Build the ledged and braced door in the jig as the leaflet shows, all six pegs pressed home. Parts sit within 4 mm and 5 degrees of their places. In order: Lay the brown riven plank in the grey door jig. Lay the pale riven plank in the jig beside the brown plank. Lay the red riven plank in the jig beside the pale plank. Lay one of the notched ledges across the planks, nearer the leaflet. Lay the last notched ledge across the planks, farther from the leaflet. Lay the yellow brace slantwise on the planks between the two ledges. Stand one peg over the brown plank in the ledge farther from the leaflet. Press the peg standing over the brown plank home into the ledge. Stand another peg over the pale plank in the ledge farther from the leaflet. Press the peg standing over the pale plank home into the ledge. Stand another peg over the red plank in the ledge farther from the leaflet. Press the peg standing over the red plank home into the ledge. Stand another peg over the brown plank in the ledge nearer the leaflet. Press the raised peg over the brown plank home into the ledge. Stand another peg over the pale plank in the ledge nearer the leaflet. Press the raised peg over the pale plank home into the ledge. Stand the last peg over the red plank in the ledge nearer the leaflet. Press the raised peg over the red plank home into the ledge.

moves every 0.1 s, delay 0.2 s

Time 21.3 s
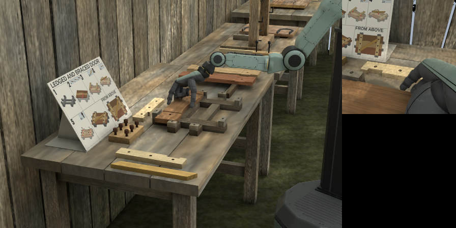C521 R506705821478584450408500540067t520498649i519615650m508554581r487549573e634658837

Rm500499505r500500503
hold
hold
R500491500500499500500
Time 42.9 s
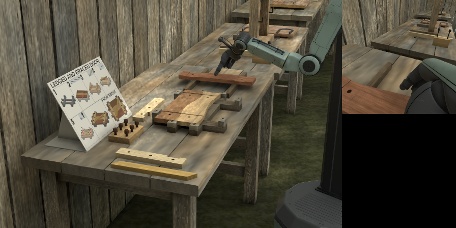C521 R557697924448584514527500596073t519492648i520614651m508553589r487549579e659668848

hold
R501504501
R501509501
R501511501
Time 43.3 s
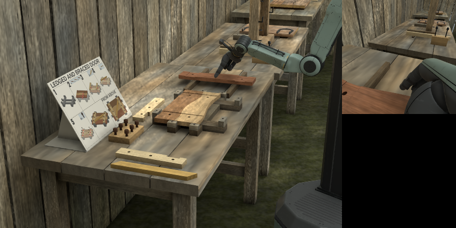C521 R557698924448584515527500596073t519492648i520614651m508553589r487549579e659668848

R501510500
R501508500
R500507500t500503500
R500505500t500507500i499502498
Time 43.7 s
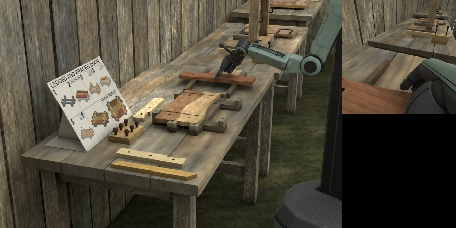C521 R558703924448584515527500596073t519492648i520614651m508553589r487549579e660668848

R500503500t500509500i499506498
Rt500510500
Rt500506500
Rt500508501i500496501m500500499r500500499
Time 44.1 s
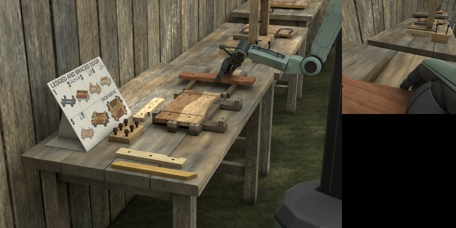C521 R558705925448584515527500596065t520500648i519616651m508553589r487549579e660668848

Rt501517501i501484503m500500496r500500496
Rt501526500i501475503
Rm500500496r500500496
Rt501527500m500500496r500500497
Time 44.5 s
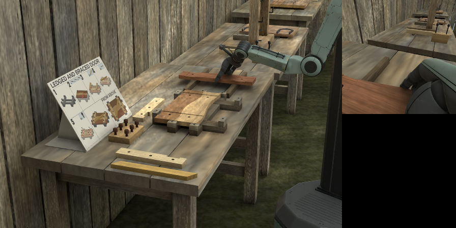C521 R558705925448584515527500596062t520502649i520613652m508553586r487549576e660668848

Rm500500496r500500497
Rt501529499m500500496r500501497
hold
Ri500481501m500500496r500501497
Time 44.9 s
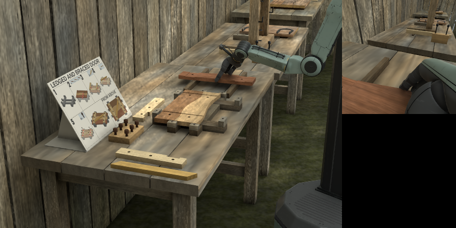C521 R558705924448584515527499596062t520501649i520611652m508553581r487549572e660668848

hold
Rm500501497r500501497
Rt501522501i500485502r500501499
Rt500507501i500495501m500500501r500500501
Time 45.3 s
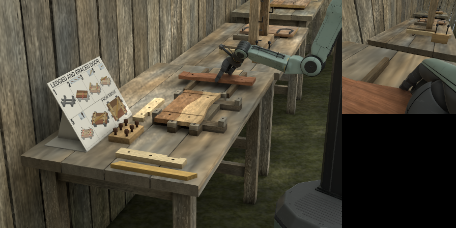C521 R558705924448584515527499596063t519500649i520611652m508554576r487551568e660668848

Rt500499500i500501500
hold
Ri500502499
Rt500500501i500501500
Rt500498500i500503499
Ri500504499
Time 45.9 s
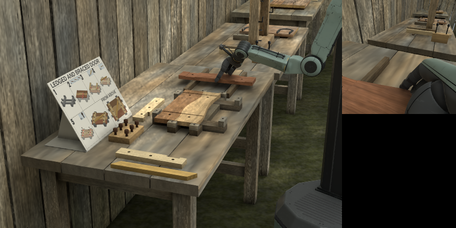C521 R558705924448584515527500596067t519497649i520612652m508553578r487550570e660668848

Ri500504499
Ri500505499
Ri500503499
R500499500i500503499m500499502r500499502
R500498500t500496500i500504499m500499506r500499505
R500493500m500500507r500499506
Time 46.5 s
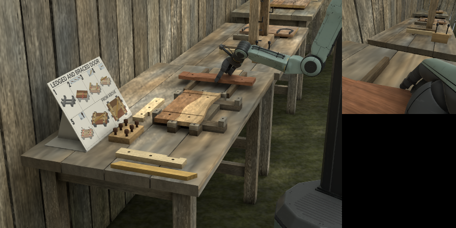C521 R558705924448584515527500596069t519496648i520616651m508553578r487550570e660668848

R500487500i500503499m500500507r500499506
R500484500m500500505r500499504
R500486500m500500504r500500503
R500492500i499502499
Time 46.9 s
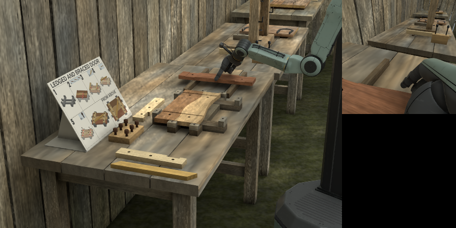C521 R558701924448584515527500596074t519492648i520619650m508552586r487548577e660668848

hold
Ri500504499
hold
hold
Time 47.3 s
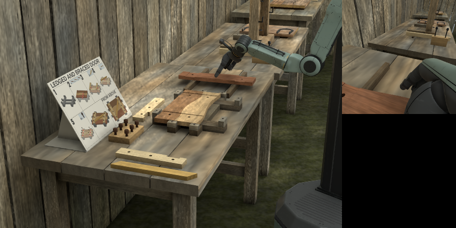C521 R558698924448584515527500596073t519492648i519615651m508552589r487549579e659668848

R500505499
R500510498
R500511498
R500510499
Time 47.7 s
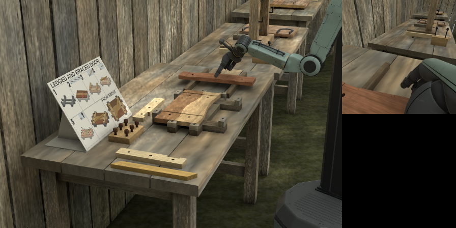C521 R558699924448584515527500596075t519492648i520620650m508552589r487549579e660668848

R501509499
R501507500t500503500
R500505500t500506500i500497500
Rt500509500i500493500
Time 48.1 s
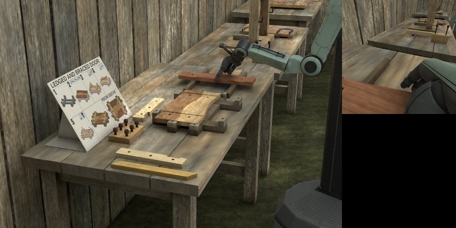C521 R558704924448584515527500596075t519492648i520620650m508552589r487549579e660668848

R500501500t500510500i500491499
Rt500506500
Rt500505501i500501501
Rt500515501i500491503m500500497r500500497
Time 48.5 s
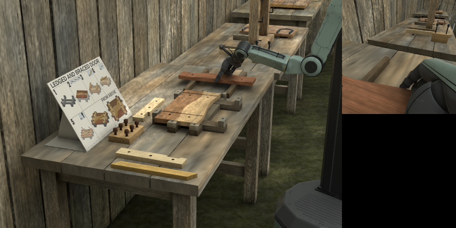C521 R558705924448584515527500596062t520501648i520612650m508552589r487549579e660668848

Rt501525500i501479503m500500496
R500500500t501525500i501475502m500500496r500500496
R500499500t500526499i501474501m500500496r500500497
R500494499m500500496r500500497
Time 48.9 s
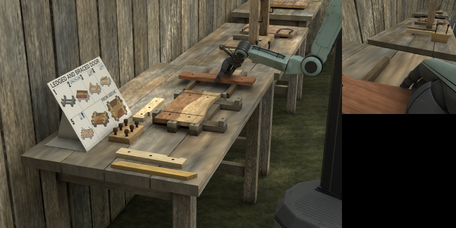C521 R558705924448584515527500596060t520504649i520613651m508552586r487549577e660668848

R500487498500499501500t501526499m500500496r500500497
R499481491500496501500i502476501m500500496r500501497
R499479481501492500500
R498482470501488500500m500500497r500501497
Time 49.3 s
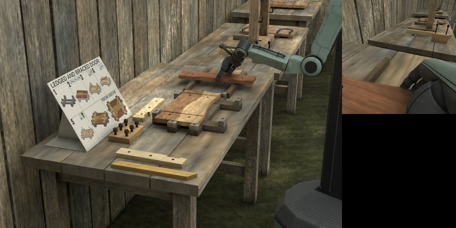C521 R558702923447584514526500597060t518504649i519612651m508553581r487549572e661669847

R497486463501485500500
R496490458501483500500m500501498r500501497
R496493454501482500500
R496495453502481500500
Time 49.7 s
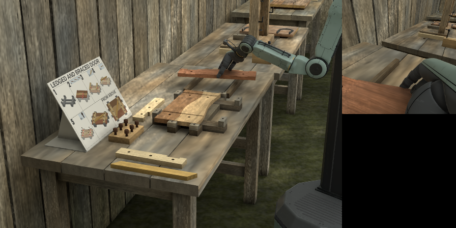C521 R557695908446584505507498600060t518504649i520612651m508553577r487550569e668671842

R496496453501481500500
R495497453501481501500
R495498454501481501500
R496498454501481501500
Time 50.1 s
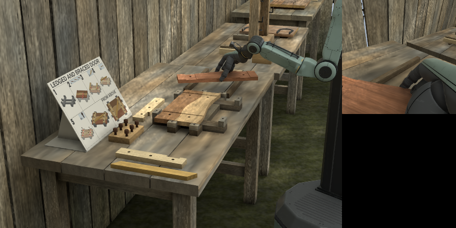C521 R555693887447584492478496598060t518504649i520612651m508554577r487551568e676672838

R495497453501481501500
R495497453501481501500t504526499i501476501m500501499r500501500
R495497453500481501500
R495497453500481501500
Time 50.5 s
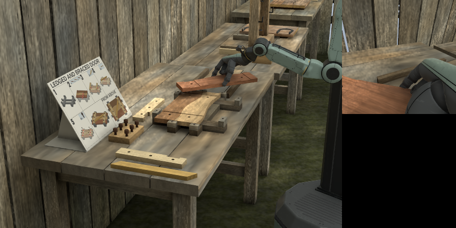C521 R553692865450584479451493587060t518504649i520612651m508554577r487551568e681673836

R495498453501481501500
R495498453501481501500
R494497453500481501500
R494497453500481501500
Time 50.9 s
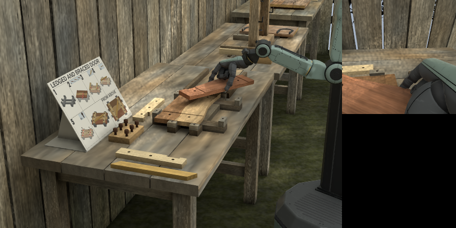C521 R552691844457584467429491570061t520504649i520612651m508555576r487552568e682673835

R494498453500481501500
R494500456500482501500
R495501460499484501500
R496503465499486501500t501526499i501475501
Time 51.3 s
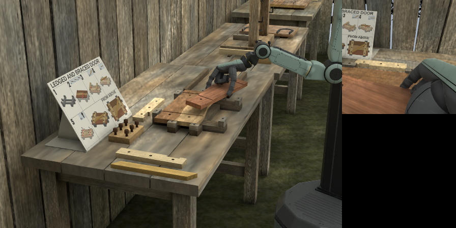C521 R550691822467584458412489546061t520504649i520612651m508555576r487552568e679673834

R496505473500489501500
R497507484499493501500
R499509492499497501500
R500506498
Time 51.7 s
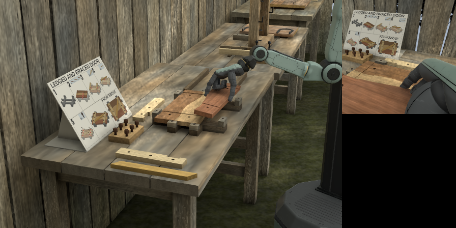C521 R548694807475584452405487528061t520504649i519612651m508555576r487552568e676672834

R500501500
hold
hold
R501502501500499500500
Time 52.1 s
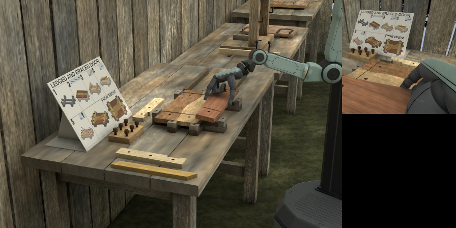C521 R548695807475584451405487527061t520504649i519612651m508555576r487552568e676672834

R503505501500498500500
R503506501
R502506500t500526499i502475501
R501507500
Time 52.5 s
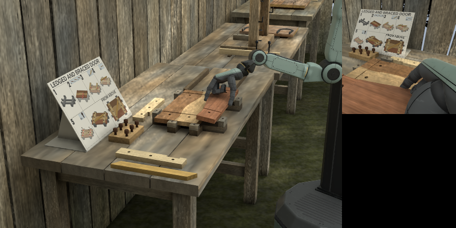C521 R549697807476584451404487526061t520504649i519612651m508555576r487552568e677672834

R501508500
R501507500
R501506500
R501505500
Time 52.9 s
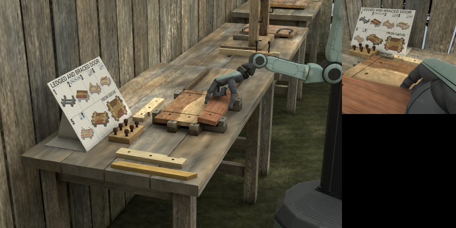C521 R549701807475584451404487526061t519504649i519612651m508555576r487552568e678673834

R500505500t500519500i501481502
Rt500506500i500494501
Rt499500500i500501500
Rt500499500
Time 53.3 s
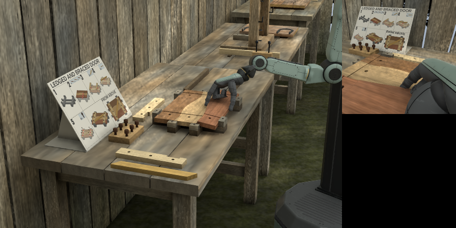C521 R549702807475583451404487526061t520503649i519613651m508555576r487552568e678672834

hold
Rt500500501i500500501
Rt500498500i500502500
Rt500493500i500507499m500499504r500499503
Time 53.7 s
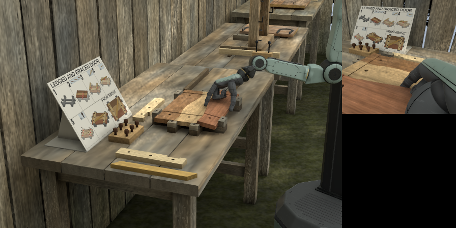C521 R549703807475584451404487526064t520501649i519615651m508555576r487552568e678673834

Rt500491500i500509498m500498508r500499506
Rm500498509r500499506
Ri500502500m500499508r500499506
Ri500499501m500500505r500499505
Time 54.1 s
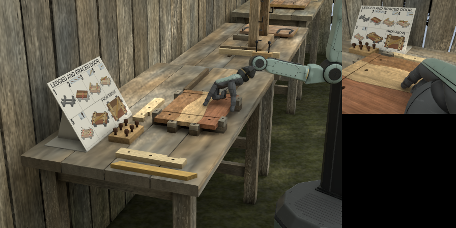C521 R549703807476584451404487526076t519493649i519622649m508553582r487551572e678673834

Rm500500503r500498505
Ri500498501m500500502r500499503
hold
hold
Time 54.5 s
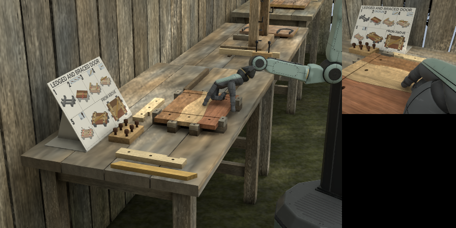C521 R549703807476584451404487526076t519492649i519621649m508552589r487548579e678673834

R500491500
R500482500i500499500
R500470500
R500461500
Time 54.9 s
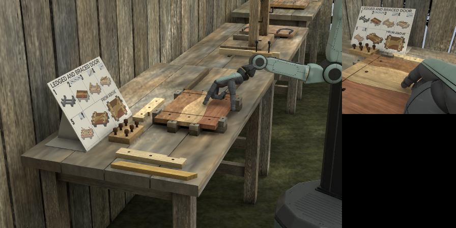C521 R549699807475584451404487526075t519492649i519620650m508552589r487549579e678672834

R500457499
R500459499
R500468500
R500478500
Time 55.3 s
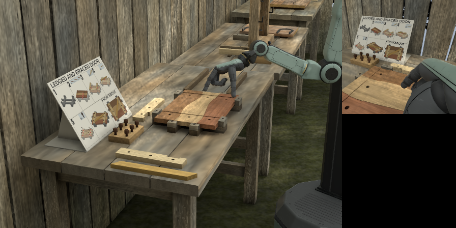C521 R549681807475584451404487526075t519492649i519620650m508552589r487549579e673672834

R500490500
hold
hold
hold
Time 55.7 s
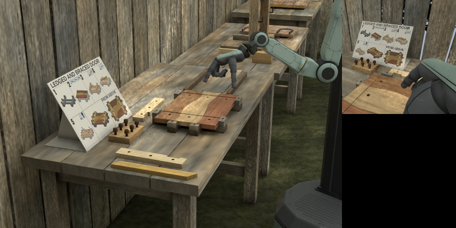C521 R549675807476584451404487526075t519492649i519620650m508552589r487549579e670671834

hold
B505500501
B515500503
B526500505
B535500507
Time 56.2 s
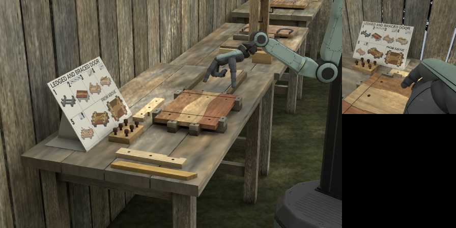C521 R548675805475583450404487526075t519492649i519620650m508552589r487549579e668671832

B543500508
B549500509
B553501510
B556501511
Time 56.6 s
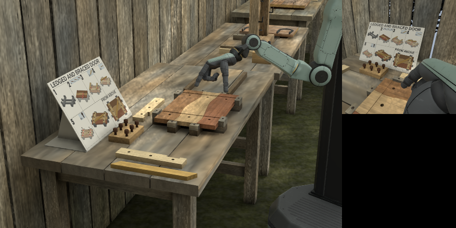C521 R536675788477583450404487523075t519492649i519620650m508552589r487549579e656671817

B557501510
B556500509
B552500509
B547500509
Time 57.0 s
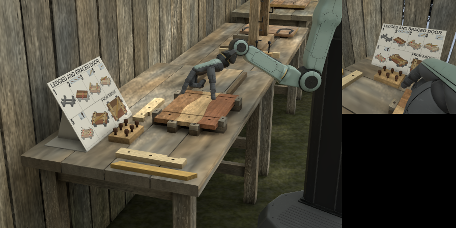C521 R518676761479584450403487520075t519492649i519620650m508552589r487549579e640671798

B540500508
B531500506
B521500505
B511500503
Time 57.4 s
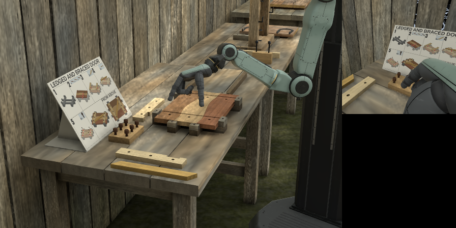C521 R510676746480584449402487518075t519492649i519620650m508552589r487549579e628671783

hold
hold
hold
hold
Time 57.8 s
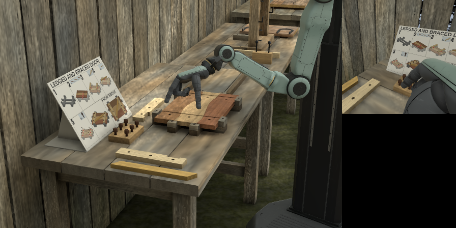C521 R509675743480584449402487517075t519492649i519620650m508552589r487549579e627671781

hold
R498501497502498499500t500502500i500495501
R496502494505495499500t500506500i500492501
R492503489508492499500t500509500i500490500
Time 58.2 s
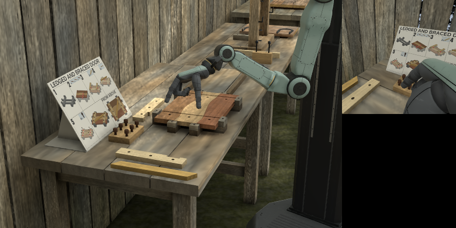C521 R508676743481584450402488516074t519493649i519619650m508552589r487549579e626671781

R489506485510490498500t500510499i500490499
R487507483512489498500t500509499i500491499
R487507481513488498500t500509500i500491500
R487506481513487499500t500505500i500495500
